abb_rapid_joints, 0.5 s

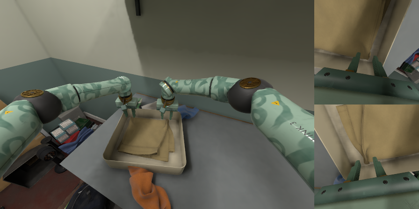R joints 101 4 -118 57 -96 82 -148, 583 -55 97, 1 -1 -100, 11 99 -1, 37. L joints 94 20 -102 59 122 -91 60, 604 165 94, 0 -1 -100, 10 99 -1, 37. Torso joints 330. Base. Head 0 40. Camera 154 0 556, 77 0 -64, 0 -100 0
T_ROB_R: MoveAbsJ [101.0,4.4,-117.6,57.2,-95.7,82.4,-148.2], vmax, fine, tool0;
T_ROB_R: g_MoveTo 36.7;
T_ROB_L: MoveAbsJ [94.0,20.0,-102.4,59.2,122.1,-91.2,60.1], vmax, fine, tool0;
T_ROB_L: g_MoveTo 36.6;
Set_torso [330.3];
Set_base [0.0,0.0,0.0];
Set_head [0.1,40.0];

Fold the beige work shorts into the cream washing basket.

T_ROB_R: MoveAbsJ [109.3,9.8,-116.2,73.1,-95.9,84.7,-140.3], vmax, fine, tool0;
T_ROB_L: MoveAbsJ [102.3,26.7,-105.0,75.2,126.8,-94.1,69.3], vmax, fine, tool0;
